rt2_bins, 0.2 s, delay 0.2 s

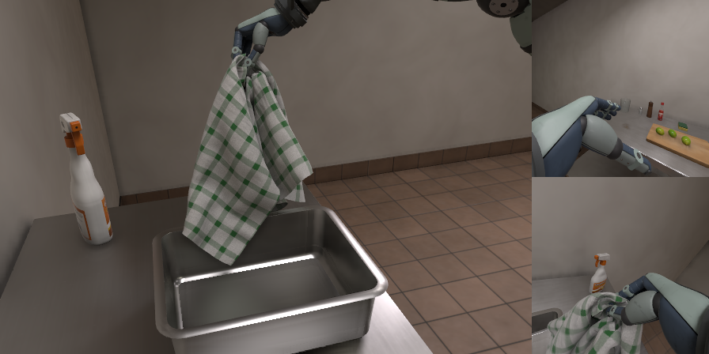R 393 -770 1249, 51 -9 -85, -9 -99 5, 0, tips 13 30 105, 19 43 106, 3 43 106, -11 39 102. L 526 98 1211, 30 -84 -45, -94 -17 -30, 81, tips 13 10 103, 18 -89 104, 3 -89 105, -11 -90 102. Camera 1036 -329 1414, -76 -48 -43, -51 86 -4

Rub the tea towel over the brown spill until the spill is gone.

0 115 117 96 129 128 126 255 128 128 128 128 128 128 128 128 128 128 128 128 128 128 128 128 128 128 0 128 128 128 128 128 128 128 128 128 128 128 128
